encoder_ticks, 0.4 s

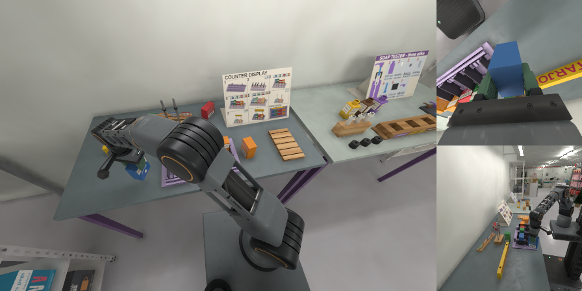R joints -54 39 77 0 64 -109, 377 444 168, 0 0 -100, 29 96 0, 44. Torso joints 549. Base. Camera 14 158 709, 61 -8 -79, -13 -99 0
1429,2496,2921,2048,2772,808,44,549,0,0,2048

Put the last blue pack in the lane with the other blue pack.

1493,2361,3141,2050,2692,1211,39,549,0,0,2048
